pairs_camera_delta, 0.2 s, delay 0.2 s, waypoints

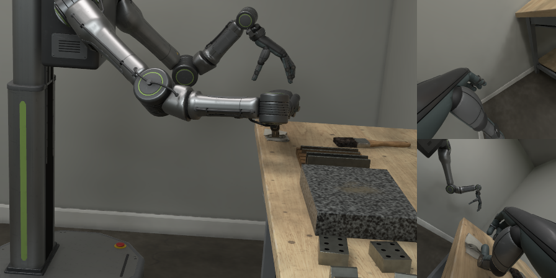R 194 -41 1959, 16 58 80, 13 -81 57, 14, tips 21 34 128, 20 79 129, 7 52 88, -12 48 78, -25 47 71. L 243 -231 2643, -6 96 28, -100 -7 1, 114, tips 18 13 147, 25 -124 148, 5 -124 149, -15 -125 145, -33 -123 122. Camera 690, 6 -96 -28

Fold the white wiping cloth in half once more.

R: position x=-3 y=-7 z=-2 rotation rx=+0.2 ry=+5.8 rz=+1.5 grip=+1 thumb thumb_x=+0 thumb_y=+0 thumb_z=+0 index index_x=+0 index_y=+0 index_z=+0 middle middle_x=+0 middle_y=+0 middle_z=+0 ring ring_x=+0 ring_y=+0 ring_z=+0 little little_x=+1 little_y=+0 little_z=+0 | L: position x=+1 y=+0 z=+1 rotation rx=+0.0 ry=+0.0 rz=-0.1
